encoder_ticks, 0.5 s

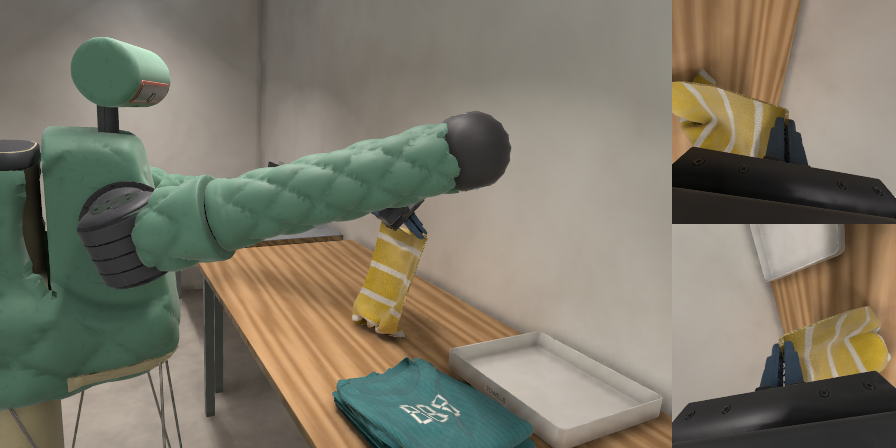R joints 112 31 -108 115 59 -74 3, 800 -21 328, 69 -2 -72, -72 2 -69, 4. L joints 74 50 -64 121 44 -86 -28, 806 199 331, 74 -2 -67, 67 -2 74, 3. Torso joints 652. Base. Camera 29 -1081 644, 43 87 -23, 90 -43 5
3322,2402,818,3362,2716,1202,2086,4,2886,2615,1325,3430,2552,1075,1731,3,652,0,0,2048

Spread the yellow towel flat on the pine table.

3372,2399,843,3303,2721,1220,2020,0,2961,2576,1351,3360,2587,1040,1693,0,652,0,0,2048
